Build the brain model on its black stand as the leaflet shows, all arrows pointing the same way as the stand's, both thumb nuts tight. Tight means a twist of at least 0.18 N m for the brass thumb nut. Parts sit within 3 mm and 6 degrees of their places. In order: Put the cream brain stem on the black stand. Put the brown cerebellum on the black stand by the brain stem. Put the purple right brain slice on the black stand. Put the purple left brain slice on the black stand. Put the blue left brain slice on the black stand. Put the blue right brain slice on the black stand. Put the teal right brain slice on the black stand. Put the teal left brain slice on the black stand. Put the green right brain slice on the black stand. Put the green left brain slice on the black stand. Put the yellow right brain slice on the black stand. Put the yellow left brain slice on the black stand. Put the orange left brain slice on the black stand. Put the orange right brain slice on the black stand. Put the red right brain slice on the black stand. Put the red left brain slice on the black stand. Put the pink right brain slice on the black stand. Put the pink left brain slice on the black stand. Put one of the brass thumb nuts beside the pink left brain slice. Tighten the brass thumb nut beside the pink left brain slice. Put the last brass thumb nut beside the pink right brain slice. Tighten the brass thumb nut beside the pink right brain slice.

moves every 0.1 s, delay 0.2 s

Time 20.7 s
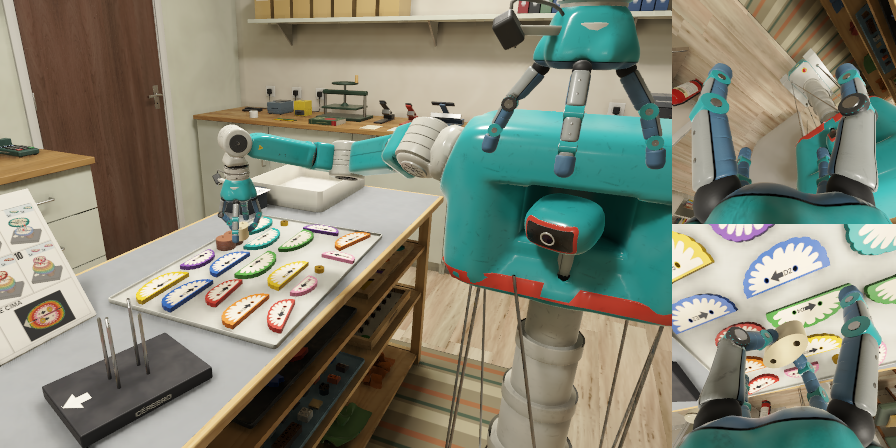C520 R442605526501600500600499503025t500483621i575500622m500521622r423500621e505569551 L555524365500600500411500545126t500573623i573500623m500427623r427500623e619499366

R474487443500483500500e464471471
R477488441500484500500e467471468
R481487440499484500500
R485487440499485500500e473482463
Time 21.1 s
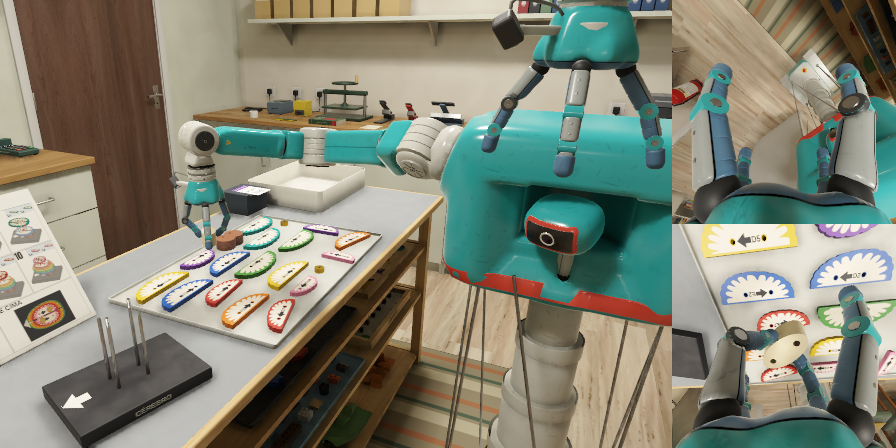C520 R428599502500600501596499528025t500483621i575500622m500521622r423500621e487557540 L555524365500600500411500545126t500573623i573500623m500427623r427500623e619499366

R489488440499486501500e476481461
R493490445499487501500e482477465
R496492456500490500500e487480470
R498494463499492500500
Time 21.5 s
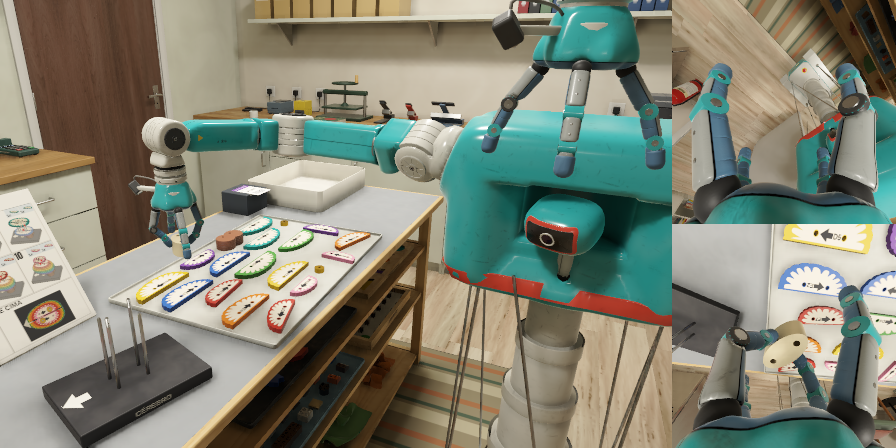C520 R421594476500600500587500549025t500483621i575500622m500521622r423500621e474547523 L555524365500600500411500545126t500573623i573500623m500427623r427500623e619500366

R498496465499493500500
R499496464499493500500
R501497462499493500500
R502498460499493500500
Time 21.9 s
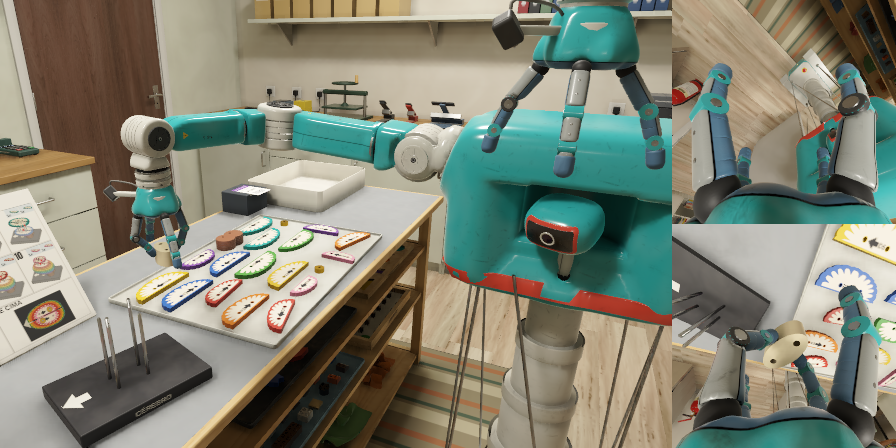C520 R420591458500600501579499561025t500483621i575500622m500521622r423500621e468542511 L555524365500600500411500545126t500573623i573500623m500427623r427500623e619499366

R504498456500493500500
R506498452500493500500
R506499459499495500500
R504500473499497500500
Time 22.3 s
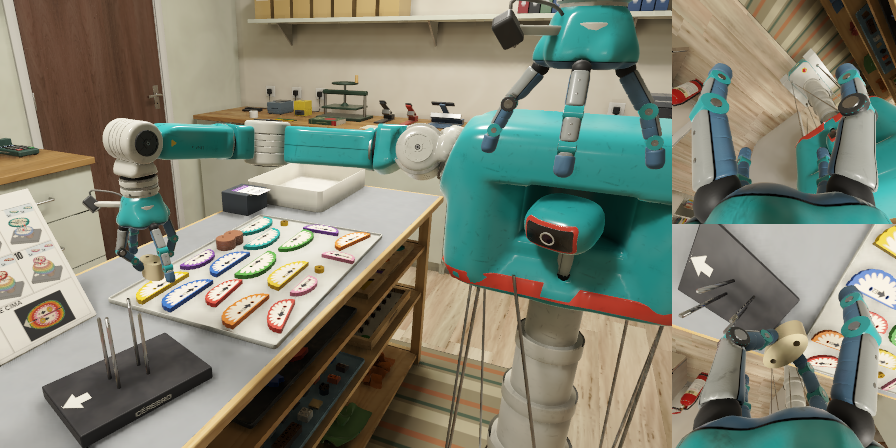C520 R420590440500600500572500569025t500483621i575500622m500521622r423500621e463549497 L555524365500600500411500545126t500573623i573500623m500427623r427500623e619499366

R501500487
R500500496500499500500
hold
hold
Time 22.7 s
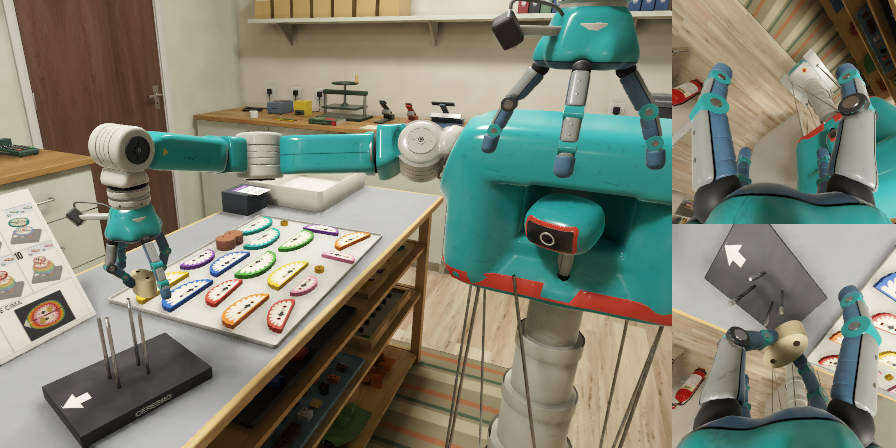C520 R422589426500600500568500573025t500483621i575500622m500521622r423500621e462552485 L555524365500600500411500545126t500573623i573500623m500427623r427500623e619499366

hold
hold
hold
R492500494
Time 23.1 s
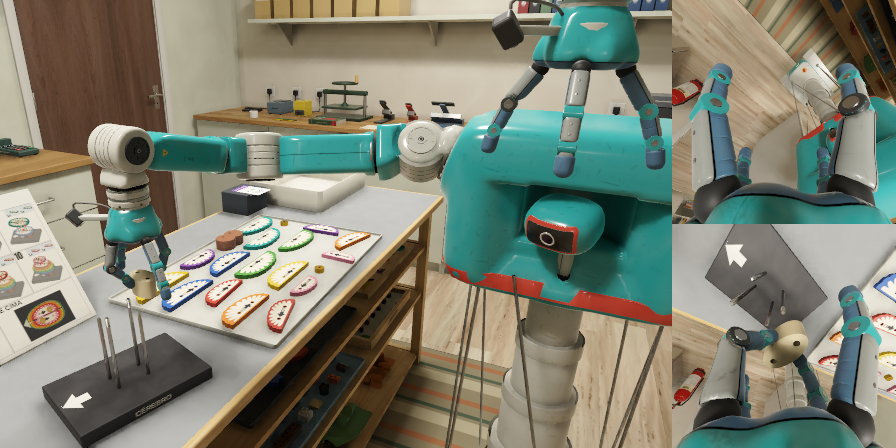C520 R422589426500600500568500573025t500483621i575500622m500521622r423500621e462552485 L555524365500600500411500545126t500573623i573500623m500427623r427500623e619499366

R485501487
R482501482
R482501481t500529479m500458463r501500500
R483501483
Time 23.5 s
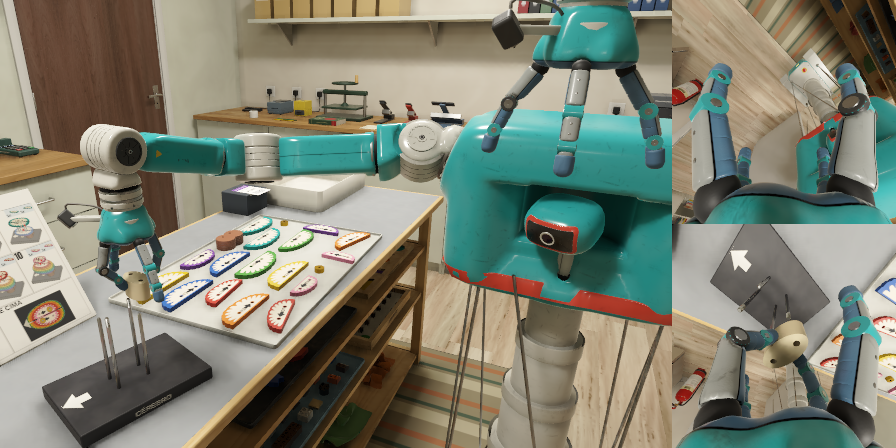C520 R419589423500600500568500573025t500483621i575500622m500521622r423500621e461553480 L555524365500600500411500545126t500573623i573500623m500427623r427500623e619499366

R485501486
R489501490
R493501494
R495501497
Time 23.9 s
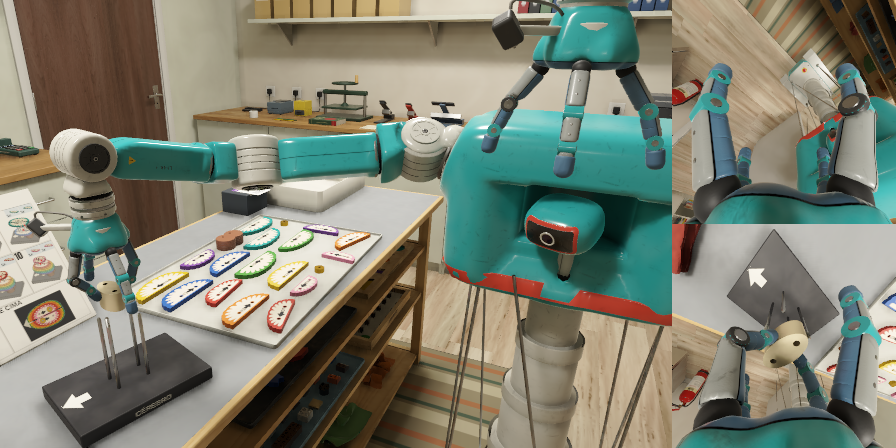C520 R412590416500600500568500574025t500483621i575500622m500521622r424500622e462551466 L555524365500600500411500545126t500573623i573500623m500427623r427500623e619499366

R495502498
R496504499
R498505500
R498507501
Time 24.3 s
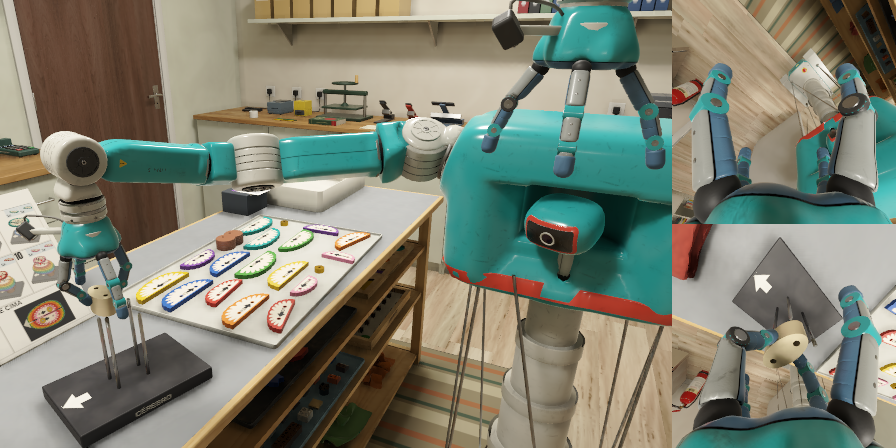C520 R410590414500600500568500574025t500483621i575500622m500521622r424500621e463550461 L555524365500600500411500545126t500573623i573500623m500427623r427500623e619499366

R498508501
R498510500
R499512500
R500514499
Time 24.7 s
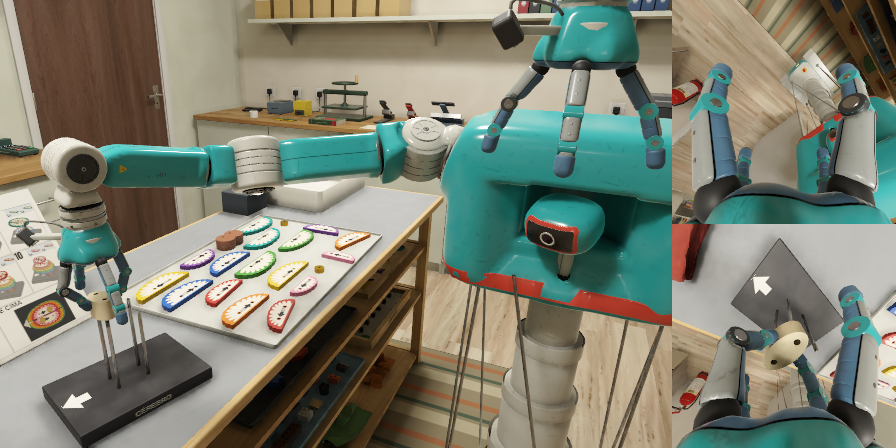C520 R410592414499600500568500573025t500483621i575500622m500521622r424500621e463551461 L555524365500600500411500545126t500573623i573500623m500427623r427500623e619499366

R500514497500499499500
R501512497t500530478m500458465r501500500
hold
hold
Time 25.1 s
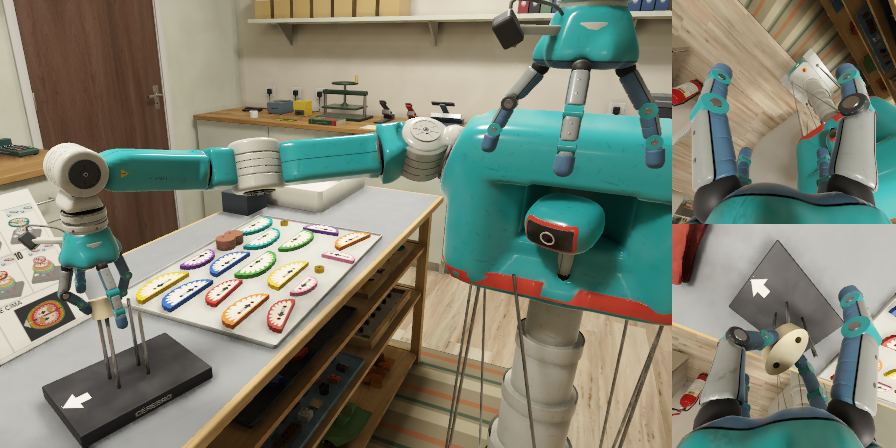C520 R409594415499600500568501573025t500483621i575500622m500520621r424500621e463552462 L555524365500600500411500545126t500573623i573500623m500427623r427500623e619499366

R501504497
R501496497
R502490498
R504485501
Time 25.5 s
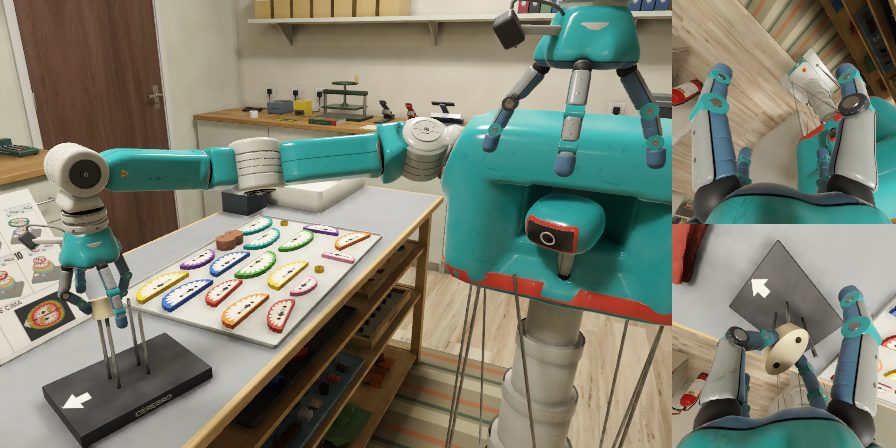C520 R409594415499600500568501573025t500483621i575500622m500521622r425500622e463552462 L555524365500600500411500545126t500573623i573500623m500427623r427500623e619499366

R506488508
R509495514
R512499516
R513499516
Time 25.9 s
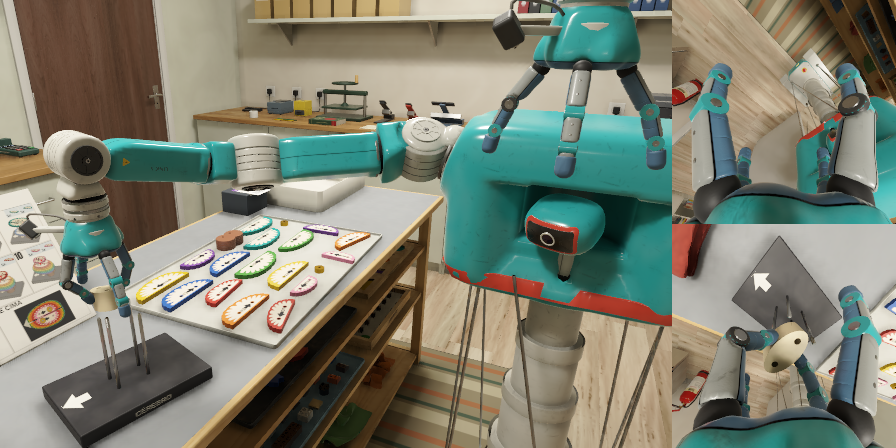C520 R412589415500600500568500574025t500483621i575500622m500521622r425500622e462550465 L555524365500600500411500545126t500573623i573500623m500427623r427500623e619499366

R513499516
R512499516
R510499514e499493522
R509500511
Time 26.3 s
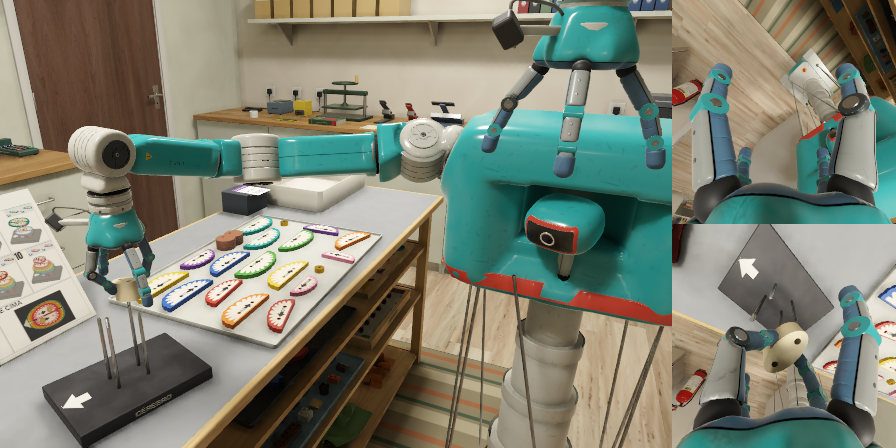C520 R418589422500600500568500574025t500483621i575500622m500521622r425500622e461552478 L555524365500600500411500545126t500573623i573500623m500427623r427500623e619499366

R505500507
hold
hold
hold
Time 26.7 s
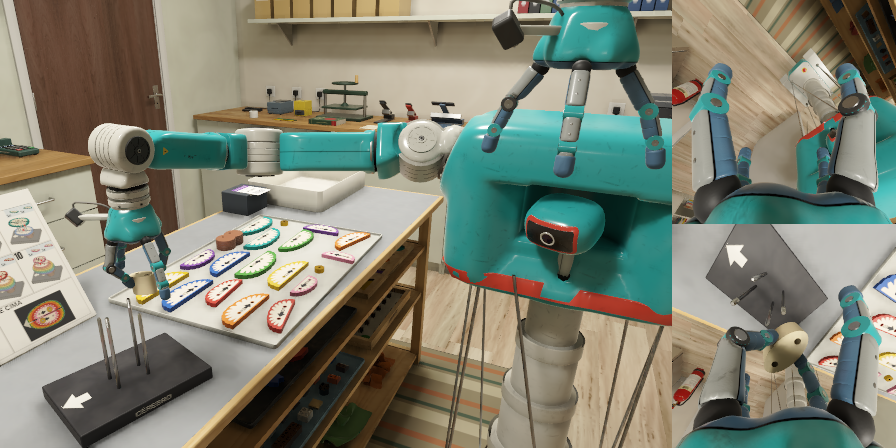C520 R422589426500600500568500574025t500483621i575500622m500521622r425500622e462550486 L555524365500600500411500545126t500573623i573500623m500427623r427500623e619499366

hold
hold
hold
hold
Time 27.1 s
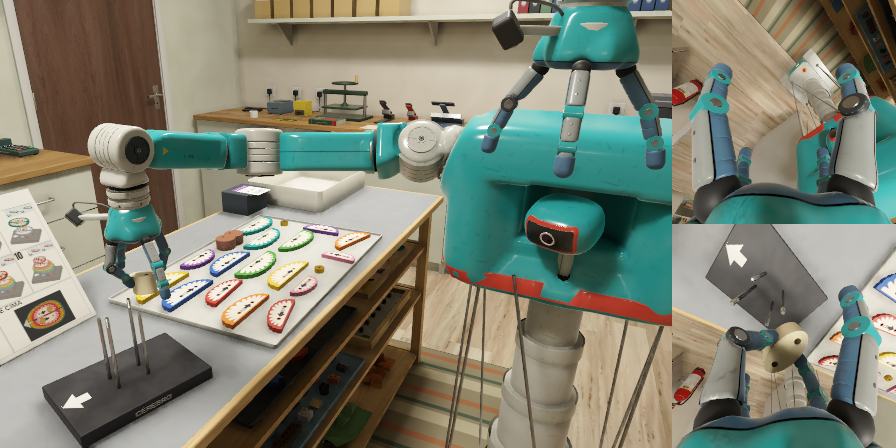C520 R422589426500600500568500574025t500483621i575500622m500521622r425500622e462550486 L555524365500600500411500545126t500573623i573500623m500427623r427500623e619499366

R499500501502500502500
R499499501504500503500
R500499500506500505500
R500499500508500507500
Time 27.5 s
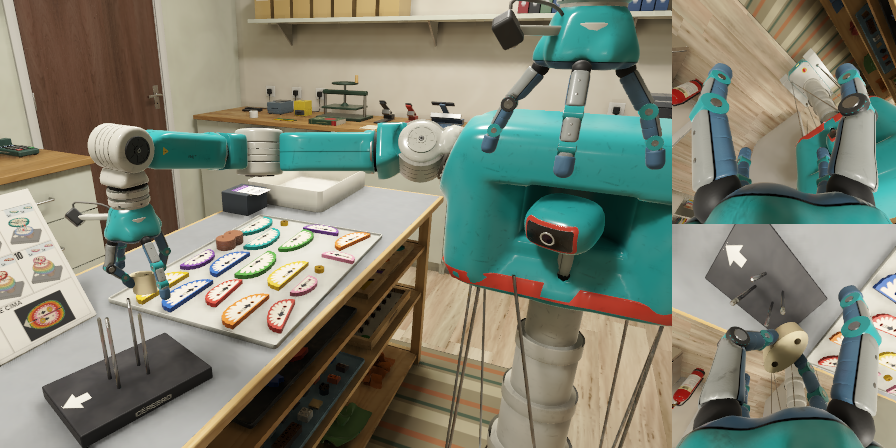C520 R422589426499600501568500574025t500483621i575500622m500521622r425500622e462550486 L555524365500600500411500545126t500573623i573500623m500427623r427500623e619499366

R499499500508500507500
R499499501508500507500e500491495
R499500501506501505500
R500499501504501503500
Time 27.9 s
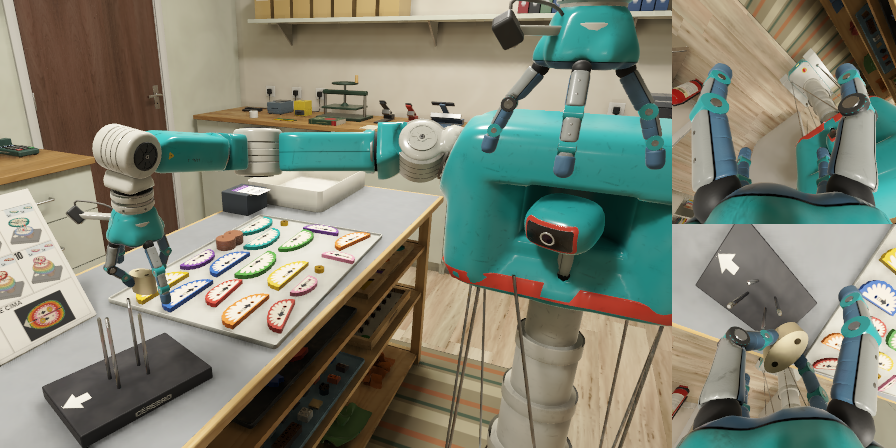C520 R422589426491599512568498574025t500483621i575500622m500521622r425500622e461550483 L555524365500600500411500545126t500573623i573500623m500427623r427500623e619499366

hold
R499500501
hold
hold
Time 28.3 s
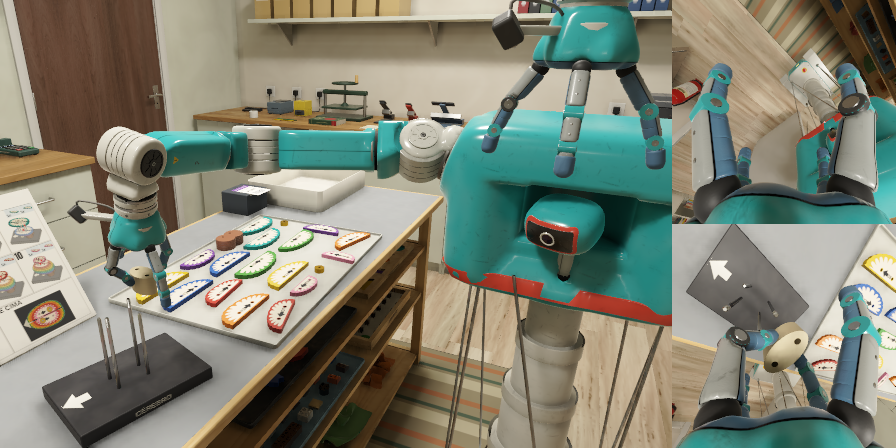C520 R422588426485597519568496573025t500483621i575500622m500521622r425500622e461548481 L555524365500600500411500545126t500573623i573500623m500427623r427500623e619499366

hold
R493501494
R486502486
R482503481
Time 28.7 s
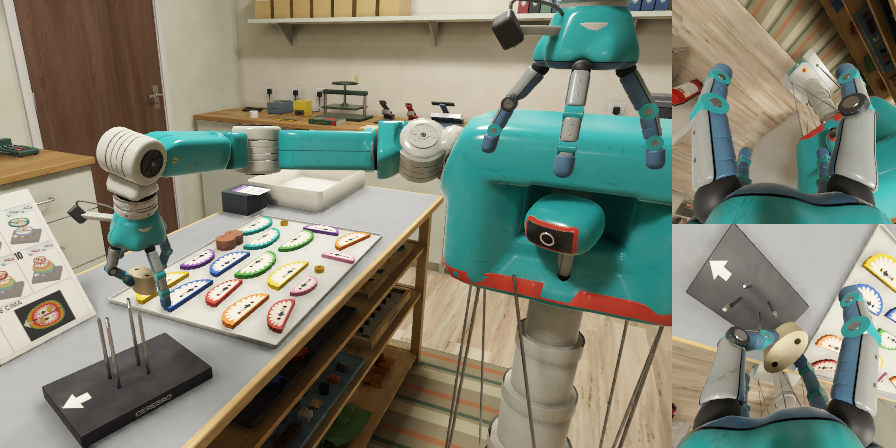C520 R422588426485597519568496573025t500483621i575500622m500521622r425500622e461548481 L555524365500600500411500545126t500573623i573500623m500427623r427500623e619499366

R481503481
R483503483
R485502485
R489502490
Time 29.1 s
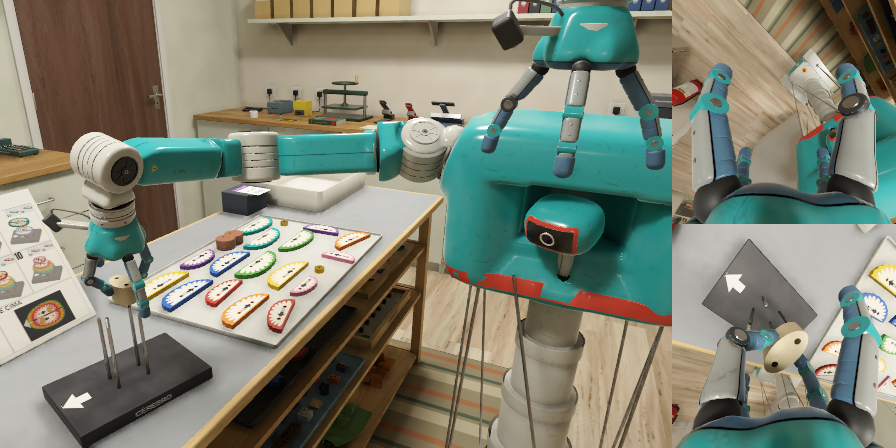C520 R415589419486597519568496573025t500483621i575500622m500521622r425500622e462549470 L555524365500600500411500545126t500573623i573500623m500427623r427500623e619499366

R494502494
R496502497
R496502498
R497504499
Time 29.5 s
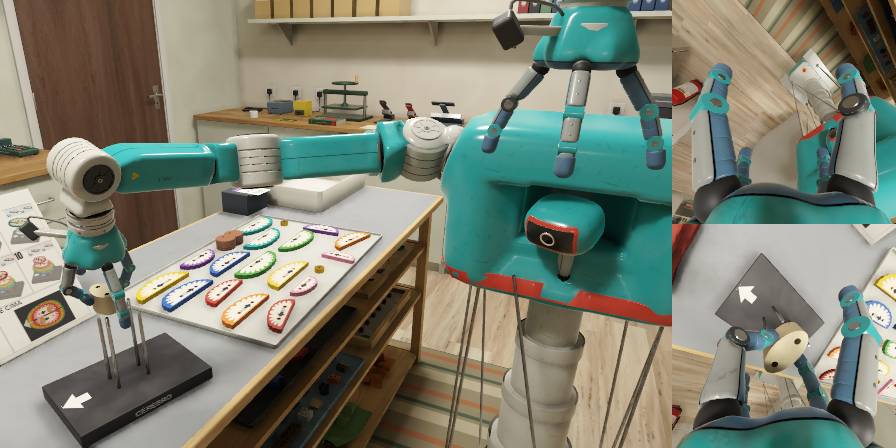C520 R411590414486597519568496573025t500483621i575500622m500521622r425500622e463549460 L555524365500600500411500545126t500573623i573500623m500427623r427500623e619499366

R498505500
R498507501
R498509501
R499510501
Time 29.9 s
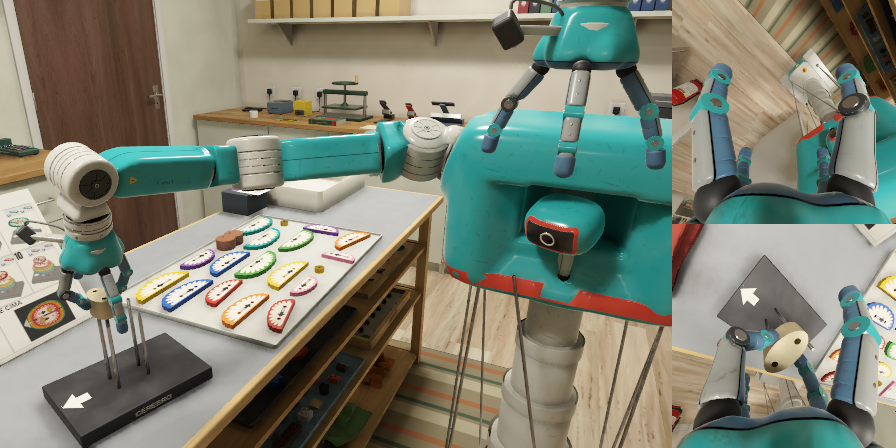C520 R410592413485597519568496573025t500483621i575500622m500521622r425500622e464549459 L555524365500600500411500545126t500573623i573500623m500427623r427500623e619499366

R500511500
R499509501
R499508501
R499506501
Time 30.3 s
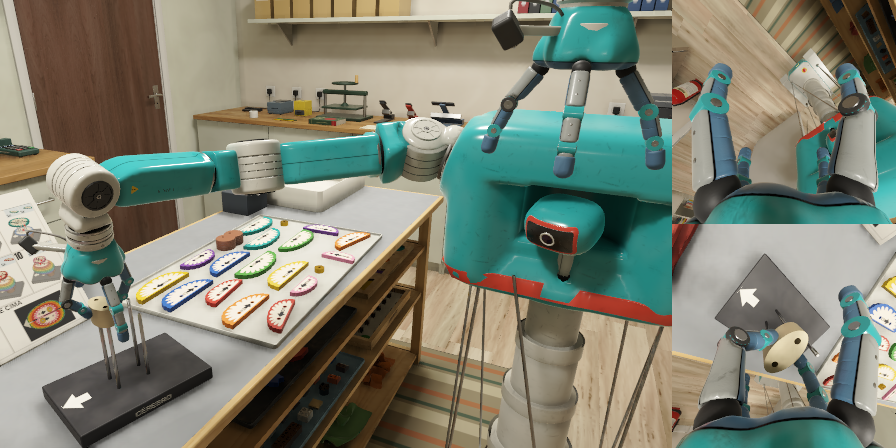C520 R410596413485597519568496573025t500483621i575500622m500521622r425500622e464551459 L555524365500600500411500545126t500573623i573500623m500427623r427500623e619499366

hold
hold
hold
R498508502497500498500
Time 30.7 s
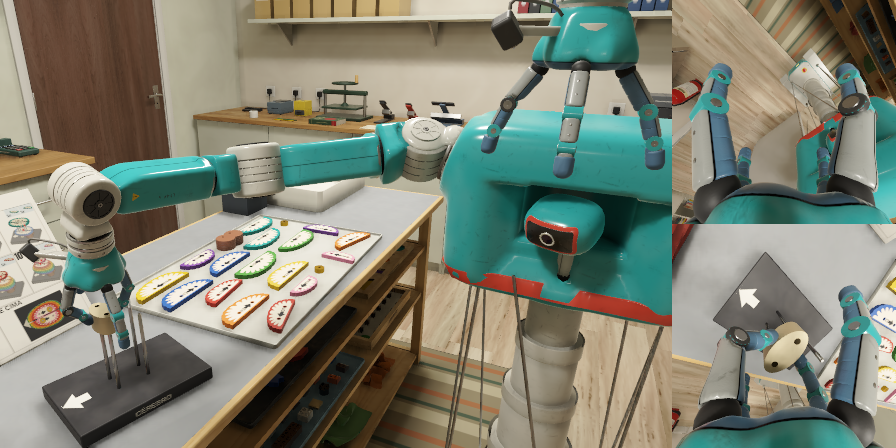C520 R410598413485597519568496573025t500483621i575500622m500521622r425500622e464552459 L555524365500600500411500545126t500573623i573500623m500427623r427500623e619499366

R498518502495500496500
R498522502494500495500
R498521502493500494500
R498520502492500494500
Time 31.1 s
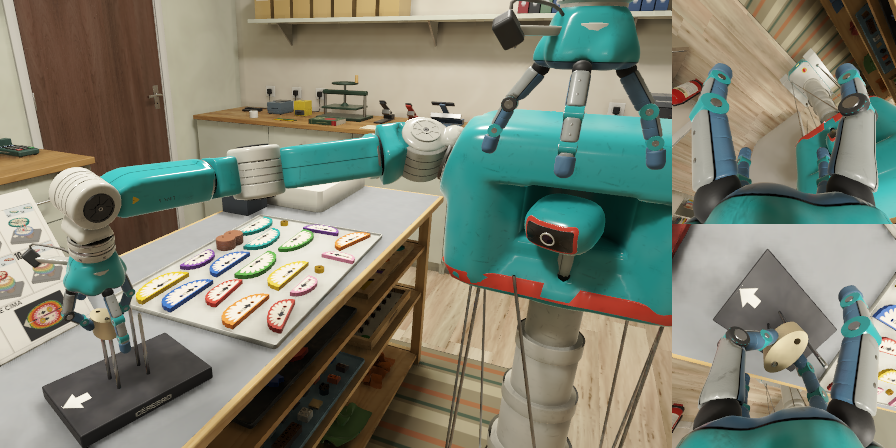C520 R410602413488598515568497573025t500483621i575500622m500520622r425500622e464554460 L555524365500600500411500545126t500573623i573500623m500427623r427500623e619499366

R498521502493500494500
R498521502494500494500
R498519502495500495500t500524485m500465475
R498511502t500509496m500486494
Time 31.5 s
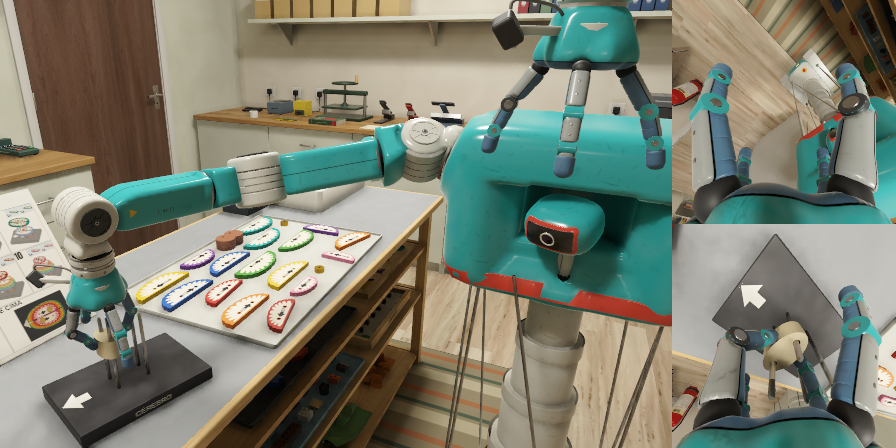C520 R410611413496600505568499573025t500482621i575500622m500520622r425500622e464558461 L555524365500600500411500545126t500573623i573500623m500427623r427500623e619499366

R499504501t500499500m500501500
Rt500498500m500502500
Rt500498499m500503500
Rt500498499m500504500
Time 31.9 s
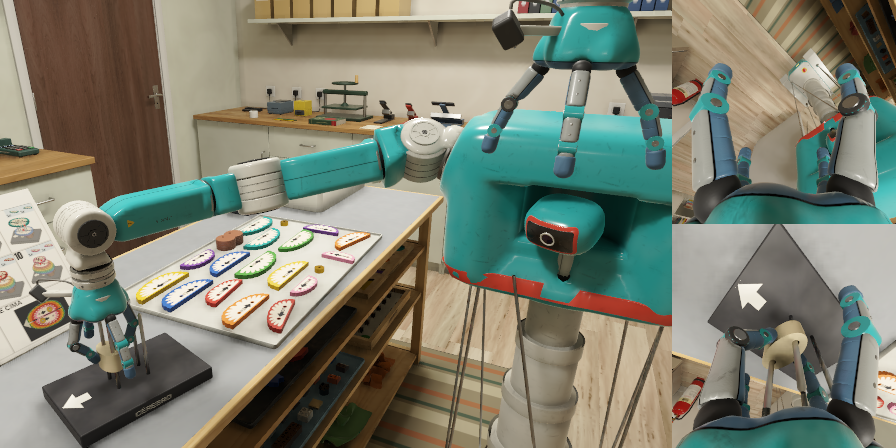C520 R410616413500600500568500573027t500480622i575500622m500521622r425500622e464560461 L555524365500600500411500545126t500573623i573500623m500427623r427500623e619499366

R498500500499500500500t500498499i503500499r497500499
Rt500498500m500502500
Rt500498501i510500495m500502501r491500495
Rt500497501i512500493r487500492
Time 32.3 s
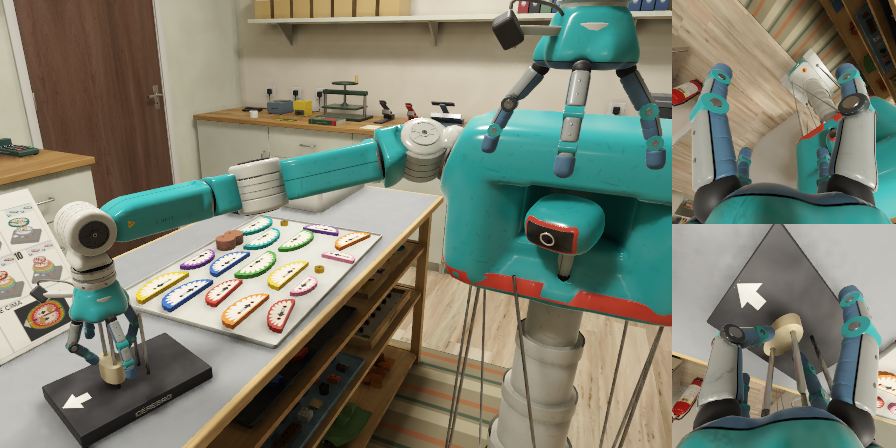C520 R410616413500600500568500573034t500477622i576500622m500524622r425500621e464560461 L555524365500600500411500545126t500573623i573500623m500427623r427500623e619499366

Rt500497501i511500493m500502501r486500492
Ri510500493r489500493
Ri509500493r493500495
Rr496500496
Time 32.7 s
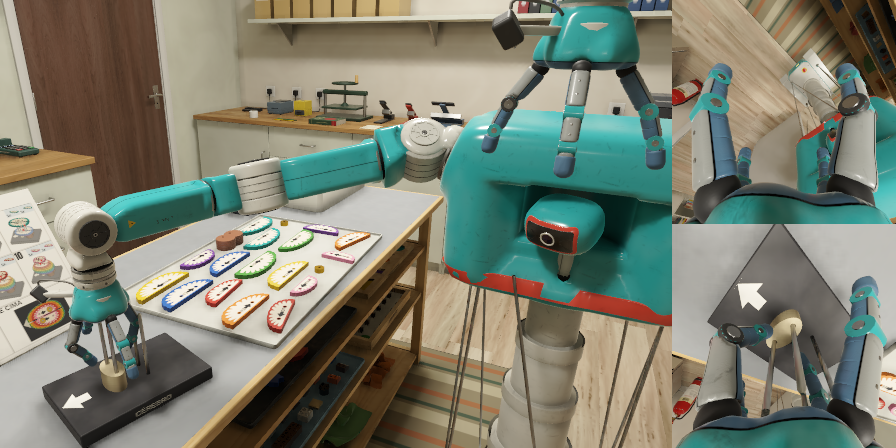C520 R410616413500600500568500573039t500474622i587500616m500526623r413500615e464560461 L555524365500600500411500545126t500573623i573500623m500427623r427500623e619499366

hold
R497500500i502500498r498500498
hold
Ri501500499
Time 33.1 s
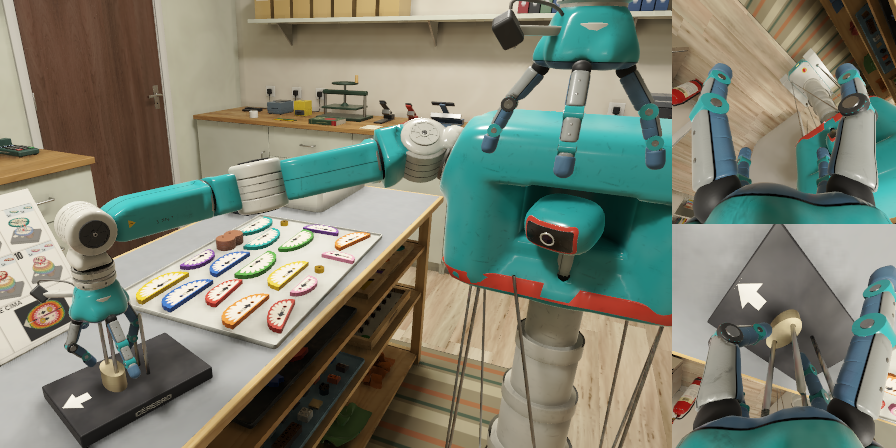C520 R410616413500600500568500573040t500473623i595500610m500527623r408500612e464560461 L555524365500600500411500545126t500573623i573500623m500427623r427500623e619499366

Rr498500498
hold
hold
R498491500
R498480500r496500497
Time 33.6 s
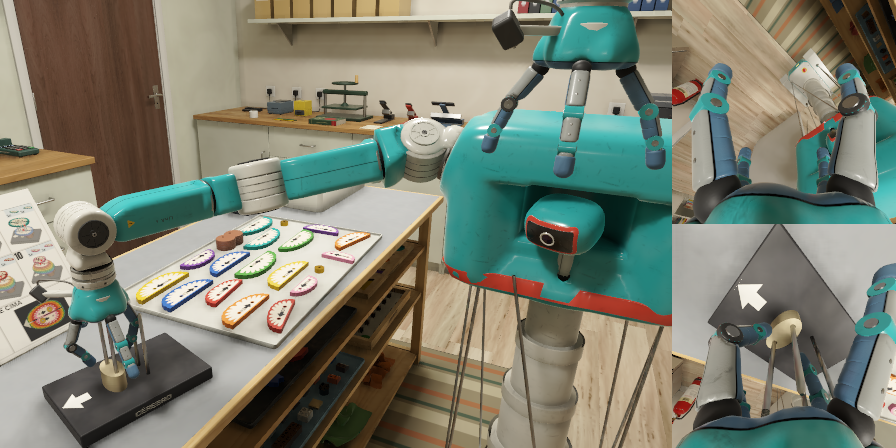C520 R410616413500600500568500573040t500473623i596500608m500527623r410500614e464560461 L555524365500600500411500545126t500573623i573500623m500427623r427500623e619499366

R498470501
R498464501
R498462500r497500497
R498464500r497500497
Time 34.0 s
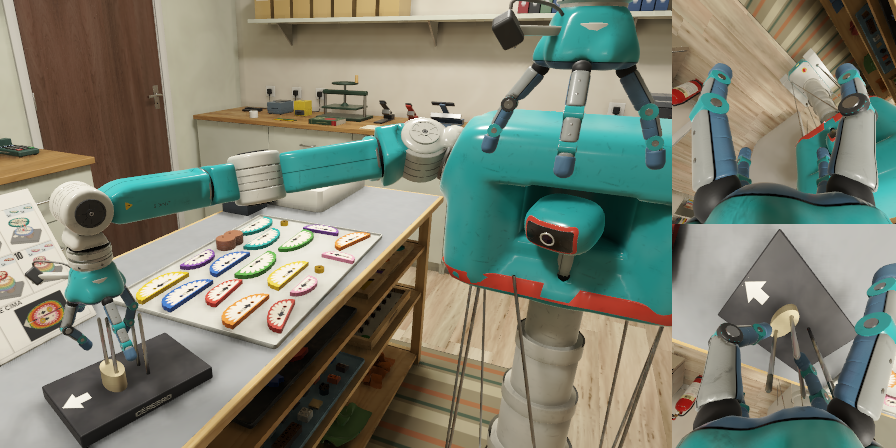C520 R410606413499600500568500573040t500473623i596500608m500527623r408500612e464557462 L555524365500600500411500545126t500573623i573500623m500427623r427500623e619499366

R498473501r497500497
R498481501r498500498
R498491500
R498497500
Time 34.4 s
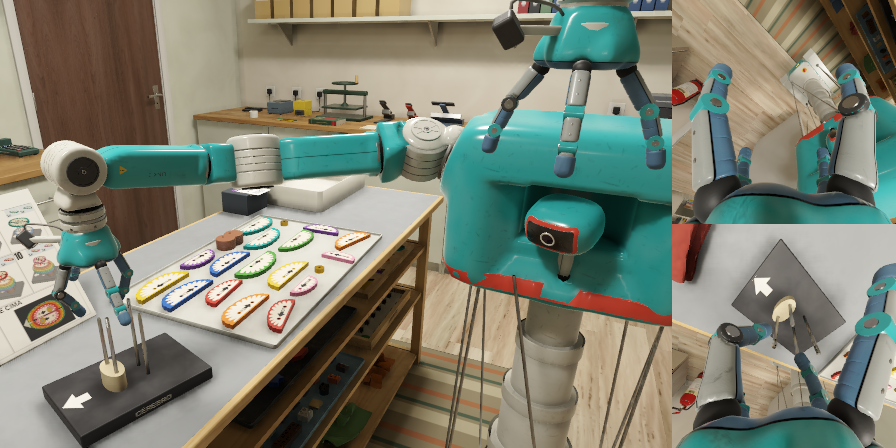C520 R410592413499600500568500573040t500473623i596500608m500527623r407500612e463549462 L555524365500600500411500545126t500573623i573500623m500427623r427500623e619499366

Rr496500496
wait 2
L499501501
R498499500e499504501 L499505501e507507492
Re499507501 L498509501e506513492
